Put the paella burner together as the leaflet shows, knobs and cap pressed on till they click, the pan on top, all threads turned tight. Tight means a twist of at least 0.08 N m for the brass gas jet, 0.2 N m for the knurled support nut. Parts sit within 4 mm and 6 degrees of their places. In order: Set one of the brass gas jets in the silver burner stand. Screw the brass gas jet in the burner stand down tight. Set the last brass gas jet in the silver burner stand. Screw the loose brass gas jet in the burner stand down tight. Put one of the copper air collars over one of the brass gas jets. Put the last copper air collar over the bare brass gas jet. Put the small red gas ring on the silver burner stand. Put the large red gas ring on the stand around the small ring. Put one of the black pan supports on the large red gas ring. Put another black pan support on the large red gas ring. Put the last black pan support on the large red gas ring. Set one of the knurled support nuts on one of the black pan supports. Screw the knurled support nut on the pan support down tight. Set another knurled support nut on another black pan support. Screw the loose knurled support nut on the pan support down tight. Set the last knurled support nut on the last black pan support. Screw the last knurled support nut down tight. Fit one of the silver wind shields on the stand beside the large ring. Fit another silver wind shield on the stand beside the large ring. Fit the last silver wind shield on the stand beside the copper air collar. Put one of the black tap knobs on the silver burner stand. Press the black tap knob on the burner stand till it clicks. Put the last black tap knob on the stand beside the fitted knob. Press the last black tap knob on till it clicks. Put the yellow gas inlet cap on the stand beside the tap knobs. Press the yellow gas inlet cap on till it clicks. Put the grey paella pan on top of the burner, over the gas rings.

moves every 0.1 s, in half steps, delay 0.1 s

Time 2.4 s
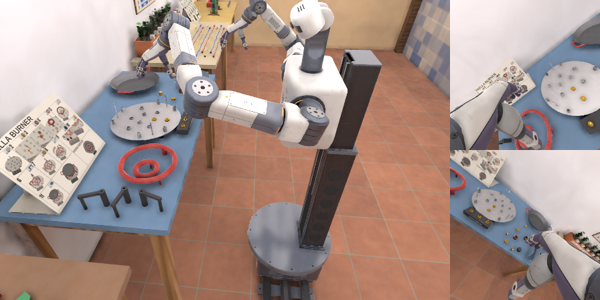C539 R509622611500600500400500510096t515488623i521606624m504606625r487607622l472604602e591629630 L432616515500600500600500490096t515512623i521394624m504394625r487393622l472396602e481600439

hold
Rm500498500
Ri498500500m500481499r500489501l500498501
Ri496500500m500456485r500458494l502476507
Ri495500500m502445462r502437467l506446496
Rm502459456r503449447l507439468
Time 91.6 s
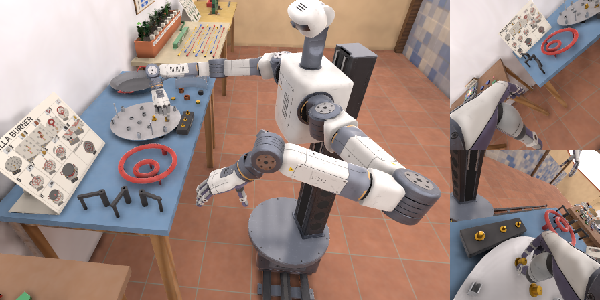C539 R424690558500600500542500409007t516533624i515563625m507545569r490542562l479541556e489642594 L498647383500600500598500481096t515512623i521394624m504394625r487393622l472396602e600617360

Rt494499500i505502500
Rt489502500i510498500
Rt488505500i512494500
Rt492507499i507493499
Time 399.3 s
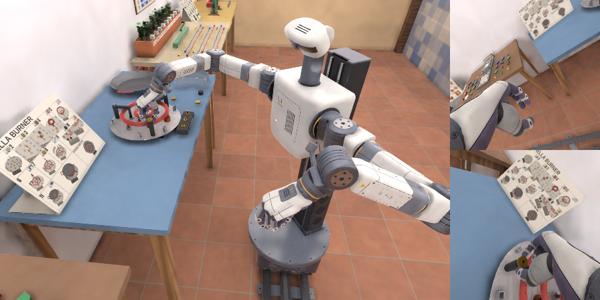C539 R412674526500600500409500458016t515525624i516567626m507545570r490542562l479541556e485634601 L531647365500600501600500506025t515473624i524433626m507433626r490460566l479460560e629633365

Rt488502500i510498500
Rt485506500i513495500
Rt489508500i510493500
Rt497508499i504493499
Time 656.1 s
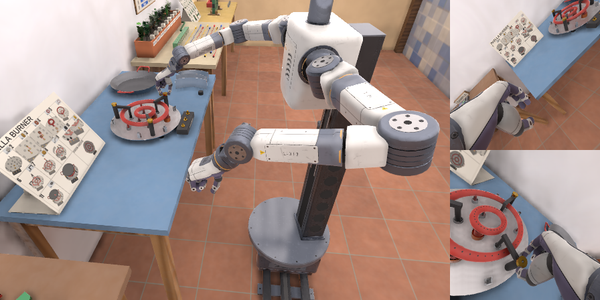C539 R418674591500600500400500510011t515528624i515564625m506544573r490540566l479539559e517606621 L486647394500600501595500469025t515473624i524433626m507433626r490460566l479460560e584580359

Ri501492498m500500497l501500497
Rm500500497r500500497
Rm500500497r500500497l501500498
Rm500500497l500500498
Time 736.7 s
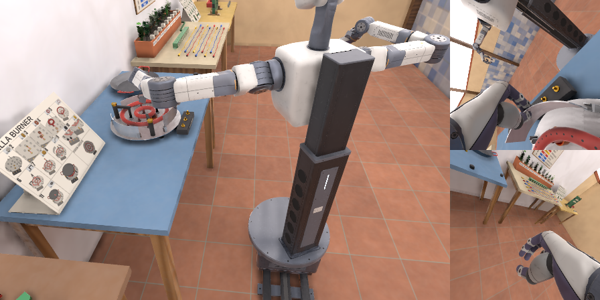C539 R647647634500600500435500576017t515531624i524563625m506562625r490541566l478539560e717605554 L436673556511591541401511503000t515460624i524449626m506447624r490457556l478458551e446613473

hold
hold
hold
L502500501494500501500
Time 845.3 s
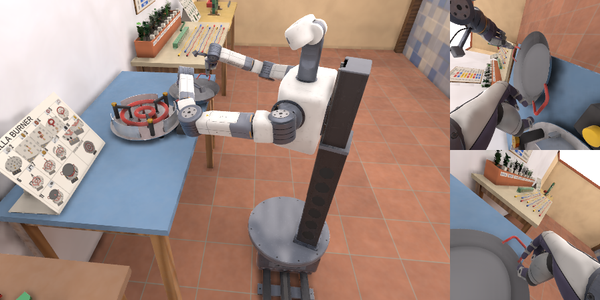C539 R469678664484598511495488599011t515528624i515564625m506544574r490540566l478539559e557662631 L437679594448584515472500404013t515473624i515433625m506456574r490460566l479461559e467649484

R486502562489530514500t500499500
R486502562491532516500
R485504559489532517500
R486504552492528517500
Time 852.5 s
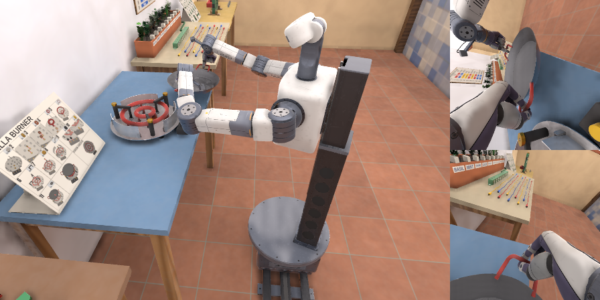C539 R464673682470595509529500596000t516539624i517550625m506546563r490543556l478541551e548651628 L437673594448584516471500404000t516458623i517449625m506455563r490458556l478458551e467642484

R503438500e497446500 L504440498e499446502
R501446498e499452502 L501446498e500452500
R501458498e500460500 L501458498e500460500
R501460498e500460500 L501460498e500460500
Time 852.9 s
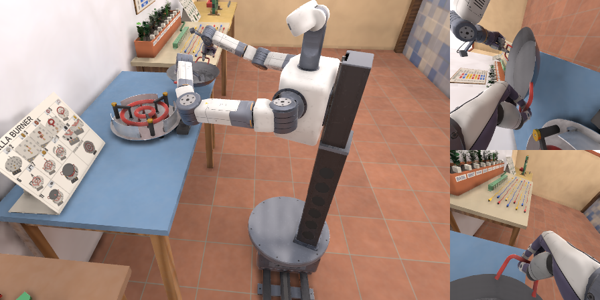C539 R465661682470595509529500596000t516539624i517550625m506546563r490543556l478541551e548641628 L437661594448584516471500404000t516458623i517449625m506455563r490458556l478458551e467633484

R501456498e500458500 L503456500e500458500
R504454498e500458500 L501454498e500458500
R504460498e502460501 L502460497e500460500
R501472498e503468500 L502474497e501470498
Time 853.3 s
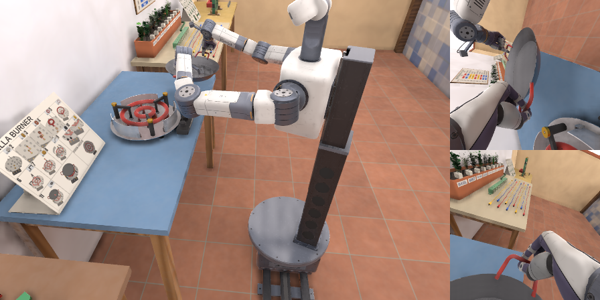C539 R465654682470595509529500596000t516539624i517550625m506546563r490543556l478541551e548633628 L437654594448584516471500404000t516458623i517449625m506455563r490458556l478458551e467624484

Le500488500
L501496498
hold
hold
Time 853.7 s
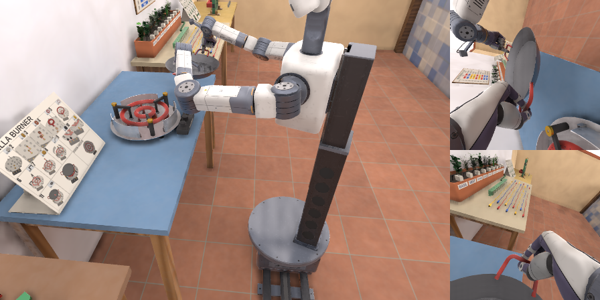C539 R464652682470595509529500596000t516539624i517550625m506546563r490543556l478541551e548631628 L437652593448584516471500404000t516458623i517449625m506455563r490458556l478458551e467623484

R504492498
hold
B500500508
B500500523
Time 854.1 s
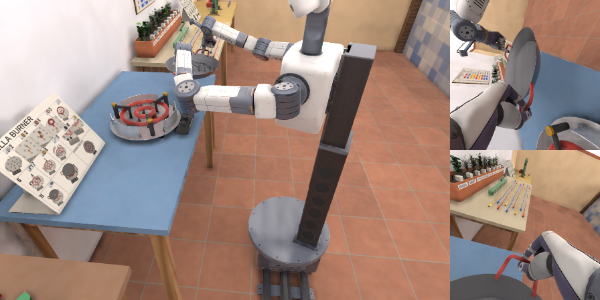C539 R464652682470595509529500596000t516539624i517550625m506546563r490543556l478541551e547631628 L437652593448584516471500404000t516458623i517449625m506455563r490458556l478458551e467623483

B500500541
B500500555
B500500564
B500500568
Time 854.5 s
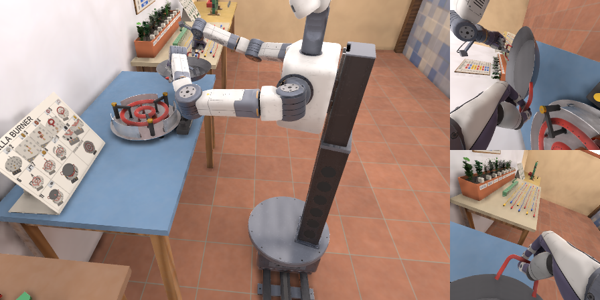C539 R438652661469595504514500599000t516539624i517550625m506546563r490543556l478541551e529631621 L425652569446584507486500401000t516458623i517449625m506455563r490458556l478458551e471623466

B500500566
B500500559
L504496501 B500500547
B500500531
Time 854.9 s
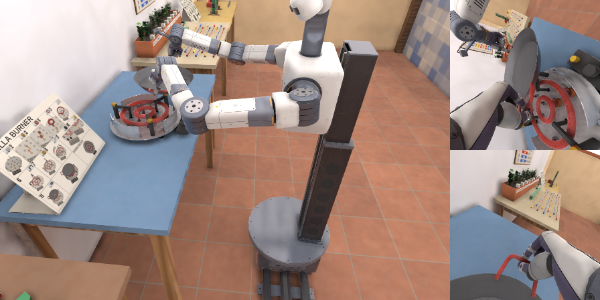C539 R414652635469595500498500600000t516539624i517550625m506546563r490543556l478541551e509631609 L416652542446584499502500400000t516458623i517449625m506455563r490458556l478458551e479623446

B500500513
hold
Rt505520492
Lt501482492i504519491r500499500
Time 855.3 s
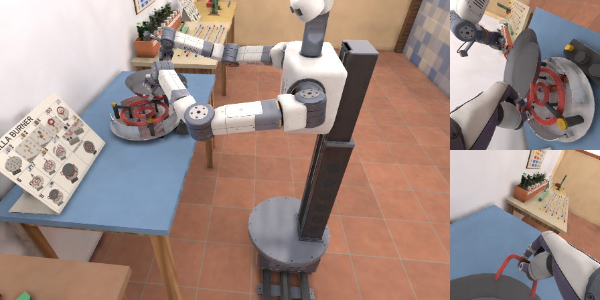C539 R410652629469595498494500600000t516539624i517550625m506546563r490543556l478541551e507631607 L415652536446584497506500400000t516458623i517449625m506455563r490458556l478458551e480623444

hold
hold
R495500476500504500500 L481500475500504500500
R487504455500510500500 L458506453500510500500
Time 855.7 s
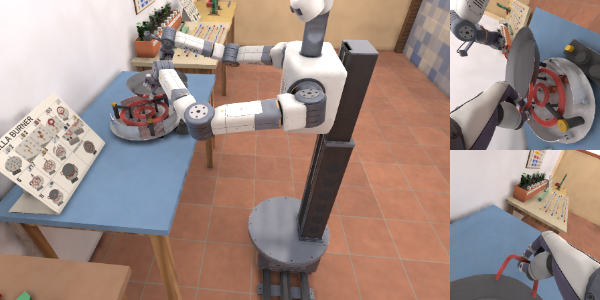C539 R410652629469595498494500600000t516539624i517550625m506546563r490543556l478541551e506631606 L414652536446584497506500400000t516458623i517449625m506455563r490457556l478458551e480623443

R477508435500512500500 L437510432500512500500
R474508425500514500500 L430512424500514500500
R475510423500514500500 L429512425500514500500
R479512431502514501500 L435512433502514501500
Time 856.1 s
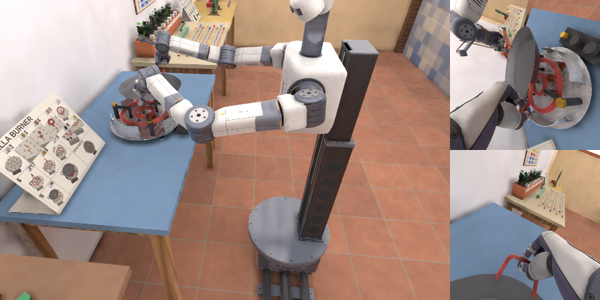C539 R404655614469595501504500600000t516539624i517550625m506546563r490543556l478541551e499630595 L399655521446584502496500400000t516458623i517449625m506455563r490457556l478458551e481625442

R483518447502512501500 L449518448502512501500
R489522464500508500500 L468524466
R496516482 L486516482499504502500
hold
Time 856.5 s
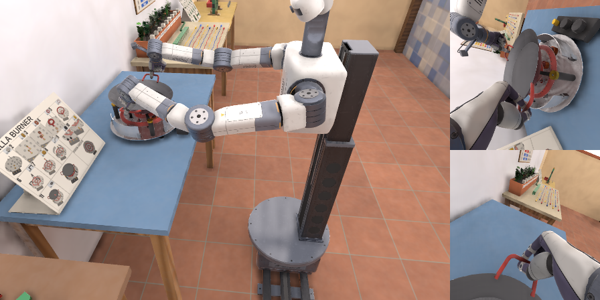C539 R400660606469595504510499599000t516539624i517550625m506546563r490543556l478541551e495629586 L391660514446584506490501400000t515458623i517449625m506455563r490457556l478458551e481626445

L504494501
hold
hold
R503498500 L502498501
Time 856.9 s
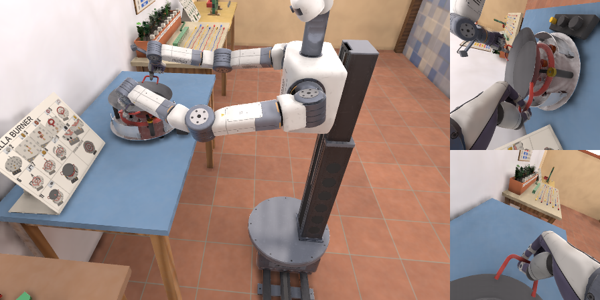C539 R401660606469595504510500599000t516539624i517550625m506546563r490543556l478541551e495629586 L391660514446584506490500401000t515458623i517449625m506455563r490457556l478458551e481626445

R503502502 L502502501
R505504504 L502504504
R503506502 L503506502
R503506500 L503506500
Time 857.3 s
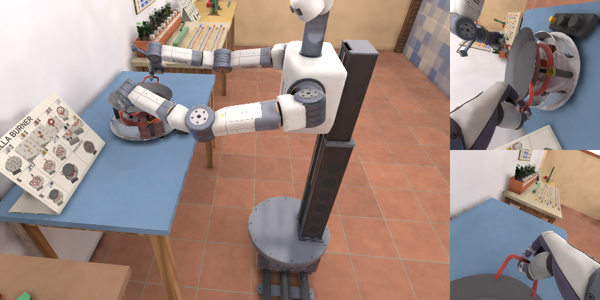C539 R401661607469595503510500599000t516539624i517550625m506546563r490543556l478541551e496630587 L391661514446584506490500401000t515458623i517449625m506455563r490457556l478458551e481627446

R501506498 L502508497
R501504498 L501506498
R503506500 L503506500
R503506500 L503506500
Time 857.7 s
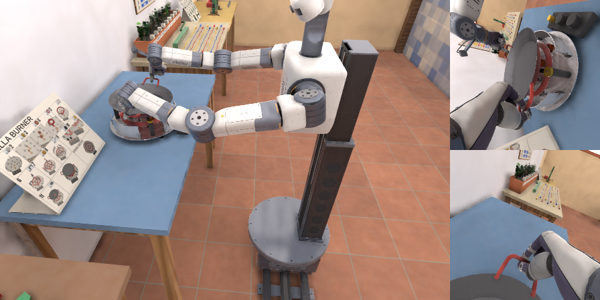C539 R401663606469595504510500599000t516539624i517550625m506546563r490543556l478541551e496631586 L391664514446584506490500400000t515458623i517449625m506455563r490457556l478458551e481628446

R503506500 L503508500
R503506500 L501506498
R503506500 L503504500
R503504500 L503504500
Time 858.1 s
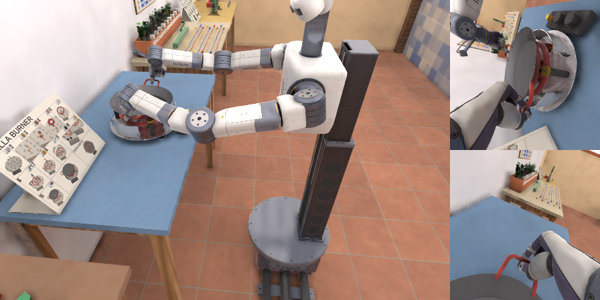C539 R401665606469595503510500600000t516539624i517550625m506546563r490543556l478541551e496633586 L391666514446584506490500400000t515458623i517449625m506455563r490457556l478458551e481629446

R503502500 L503504500
R503500500 L503502500
Lt502482493
hold
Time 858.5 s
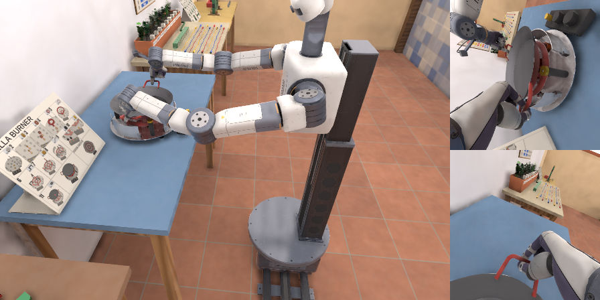C539 R401666607469595503510500599000t517540624i517550625m506546563r490543556l478541551e496633586 L391667514445584506490500401000t515458623i517449625m506455563r490457556l478458551e481630446

Rt503519493i503481491
R501498498
R501502498t502514495i502485494 L501502498t502486495i503515494
Rt501505498i501495498 Lt501495498i501505498
Rt500499500i499501500 Lt500501500i500499500
R498498499t500497500i499503500 Lt500503500i500497500
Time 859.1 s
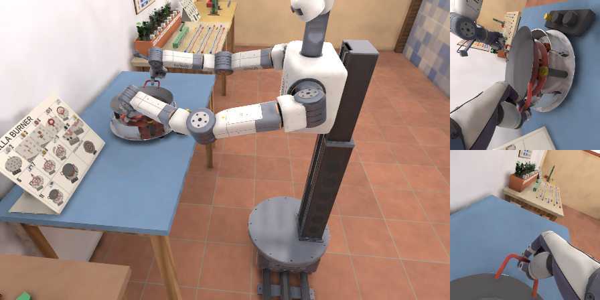C539 R401667606469595503510500599000t516538624i517551625m506546563r490543556l478541551e496633586 L391667514445584506490500401000t515459624i517447625m506455563r490457556l478458551e481630446

Rt500495500i499505500 Lt500505500i499496500
Rt499489500i498515499m500499505r500498504l500499502 Lt500511500i498488500m500501505r500500503l501502502
Rt499491500i498514500m500497505r500499504l500498505 Lt500511501m500501504r500501504l501503503
Ri498510500m500499508r500498507l500499504 Li499491500m500501507r500502507l500501504
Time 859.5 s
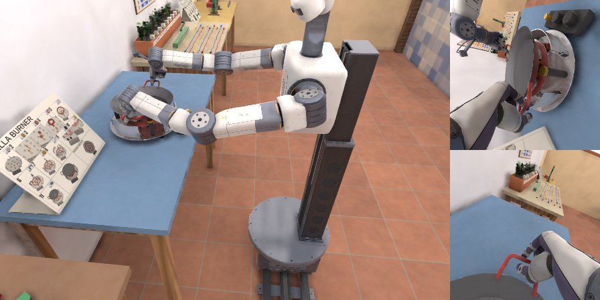C539 R401666606469595503510500599009t516530624i516563625m506544567r490542559l478540553e496633586 L391667514445584506490500401007t515468624i515438625m506456566r490458558l479460553e481630446

Rm500501504r500500504 Lm500500504r500501504l500501503
Rm500501504r500500503l501500502 Lm500499504r500499503
Rr500500502 Lt500501500m500500502r500500502l501500502
Rm500500502r500500502l500500502 Lm500500502r500500502l501500502
Rm500500502r500500502l500500502 Lm500500502
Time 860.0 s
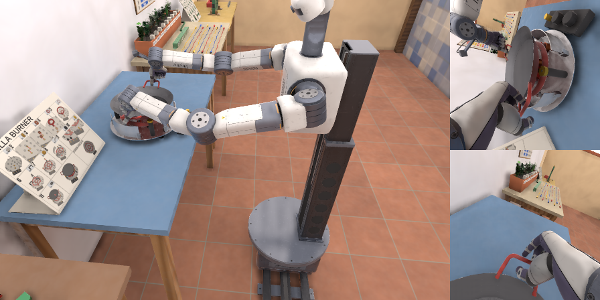C539 R401667606469595503510500599013t516528624i515567625m506544572r490541564l478540558e496633586 L391667514445584506490500401012t515472624i515434625m506456572r490459564l479461557e481630446

Rr500500502 Lm500500502r500500501l500500502
Rr500499501 Lm500500502r500501501
Rm500500501r500499501 Ll500500502
Rl500499501 Lr500501501
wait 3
R499502502 L497500500
hold
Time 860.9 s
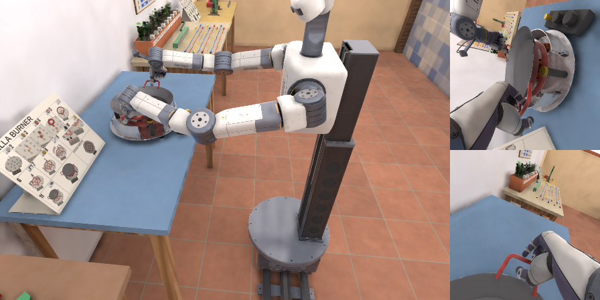C539 R401667606469595503510500599013t516528624i515567625m506544574r490540566l478539560e496633586 L391667514445584506490500401012t515472624i515434625m507456574r490460566l478461560e481630446

L499500502
hold
hold
hold
R500478500 L500478500
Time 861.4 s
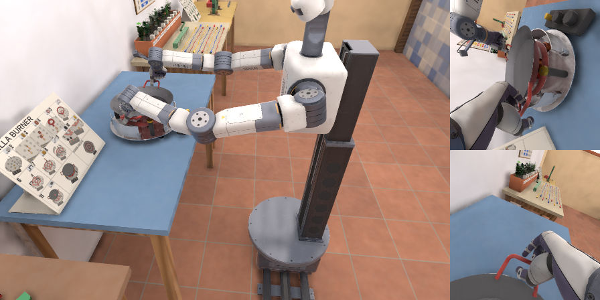C539 R401667607469595503510500599013t516528624i515567625m506544574r490540566l478539560e496633586 L391667514445584506490500400012t515472624i515434625m507456574r490460566l478461560e481630447

R500456500 L503454500
R500436500 L511436496e495470476
R503430500 L526436489e497474458
R501418498 L551438479e505484424
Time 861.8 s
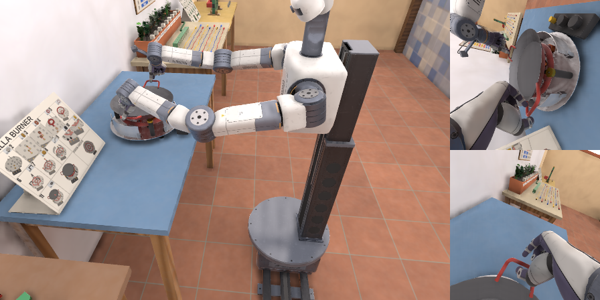C539 R401656607469595503510500599013t516528624i515567625m506544574r490540566l478539560e495628586 L393656514445584506490500401012t515472624i515434625m507456574r490460566l478461560e481625442

R500412500 L579446469
R500422500 L592450465
R501442498 L592454465
R500472500 L572462475
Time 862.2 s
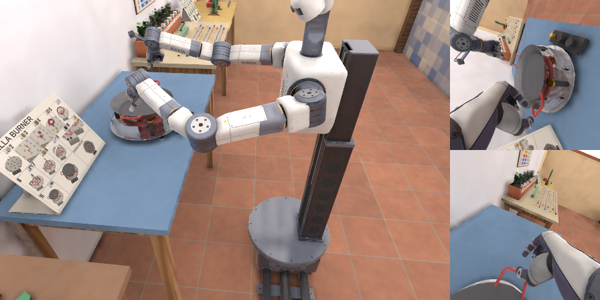C539 R401641607469595503510500600013t516528624i515567625m506544574r490540566l478539560e493619585 L408647508445583506490500400012t515472624i515434625m507456574r490460566l478461560e484624422

R499492502 L548476484
L523488493
hold
hold
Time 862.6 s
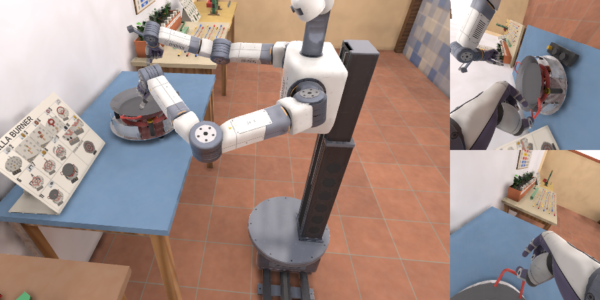C539 R401639607469595503510500599013t516528624i515567625m506544574r490540566l478539560e493618585 L416642504445583506490500400012t515472624i515434625m507456574r490460566l478461560e486624417

hold
hold
hold
hold
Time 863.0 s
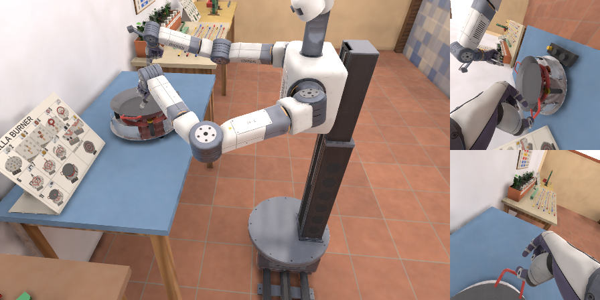C539 R401639607469595503510500599013t516528624i515567625m506544574r490540566l478539560e493618585 L416642504445584506490500400012t515472624i515434625m507456574r490460566l478461560e486623417

hold
hold
hold
hold
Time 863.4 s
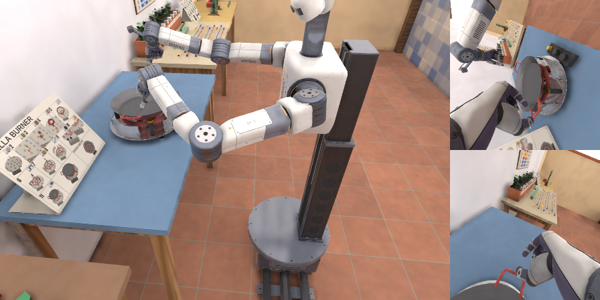C539 R401639607469595503510500599013t516528624i515567625m506544574r490540566l478539560e493618585 L416642504445584506490500401012t515472624i515434625m507456574r490460566l478461560e486623417

done
